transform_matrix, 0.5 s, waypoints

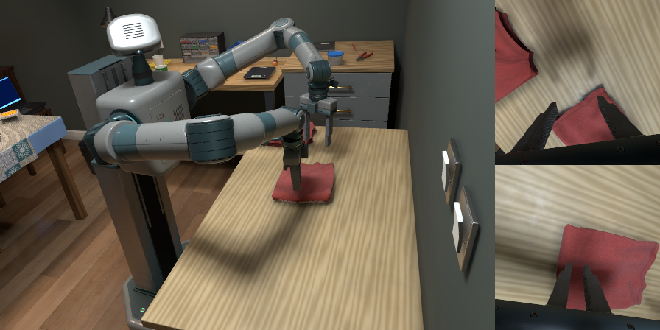R 549 41 861, -1 19 -98, -18 96 19, 22. L 554 283 900, -3 -2 -100, 95 -32 -2, 79. Base. Camera 883 -962 1572, -39 77 -51, 91 39 -10
right matrix: -0.983 -0.184 -0.011 0.549 -0.183 0.964 0.194 0.041 -0.025 0.193 -0.981 0.861; gripper: 0.022
left matrix: 0.318 0.948 -0.026 0.554 0.948 -0.318 -0.018 0.283 -0.025 -0.019 -0.999 0.900; gripper: 0.079
base: 0.000 0.000 0.000

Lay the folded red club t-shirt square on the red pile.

right matrix: -0.980 -0.186 0.064 0.517 -0.181 0.980 0.081 0.023 -0.078 0.068 -0.995 0.875; gripper: 0.038
left matrix: 0.645 0.763 -0.052 0.587 0.762 -0.647 -0.032 0.250 -0.058 -0.019 -0.998 0.900; gripper: 0.068
